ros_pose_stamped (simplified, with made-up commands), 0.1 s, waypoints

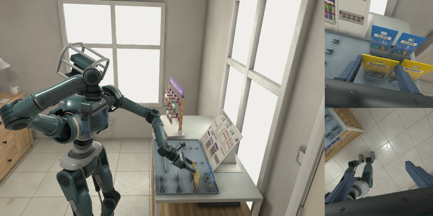R 333 -338 509, 1 0 -100, 0 -100 0, 110. L 652 114 95, 76 31 -57, 38 -93 0, 69. Base. Camera 815 -1016 933, -28 88 -38, 95 32 3
right_pose: {position: {x: 0.3329, y: -0.3376, z: 0.5092}, orientation: {x: 1.000, y: 0.001, z: 0.003, w: 0.001}}
right_gripper: {position: 0.1100}
left_pose: {position: {x: 0.6519, y: 0.1139, z: 0.0948}, orientation: {x: -0.868, y: -0.170, z: -0.457, w: 0.090}}
left_gripper: {position: 0.0687}
base: {forward: 0.0000, left: 0.0000, turn_left: 0.000}

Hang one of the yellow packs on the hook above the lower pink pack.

right_pose: {position: {x: 0.3333, y: -0.3374, z: 0.5091}, orientation: {x: 1.000, y: 0.000, z: 0.000, w: 0.000}}
left_pose: {position: {x: 0.6519, y: 0.1139, z: 0.1038}, orientation: {x: -0.865, y: -0.173, z: -0.462, w: 0.089}}
left_gripper: {position: 0.0651}
base: {forward: -0.0002, left: -0.0001, turn_left: 0.000}
